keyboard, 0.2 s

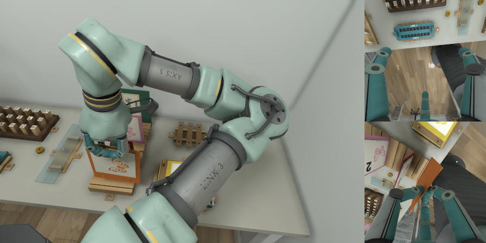R -138 381 273, -10 99 1, -9 0 -100, 0, tips 0 -12 145, 4 3 145, -5 3 145. L -610 268 290, 0 100 0, 95 0 32, 142, tips 0 82 147, 71 -41 147, -71 -41 147. Base. Camera 595, 4 71 70, 100 -5 0

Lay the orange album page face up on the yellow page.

R> d47 r6 s4 i1 j6 z33 L> d2 r1
